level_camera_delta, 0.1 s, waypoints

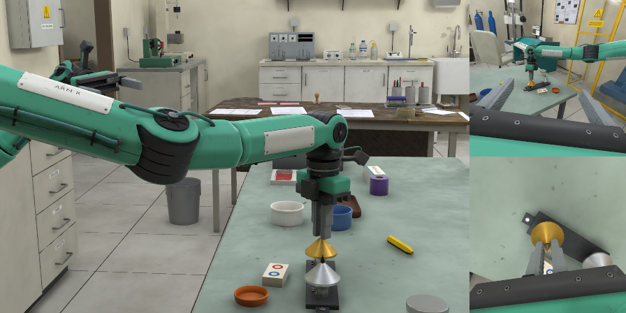R 170 421 1183, 0 100 1, 57 0 -82, 13. L -282 161 1475, 72 7 -69, -70 9 -71, 110. Camera 509, 0 22 98, 100 1 0

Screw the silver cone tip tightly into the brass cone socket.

R500500500500470500500 L500500499500500500500
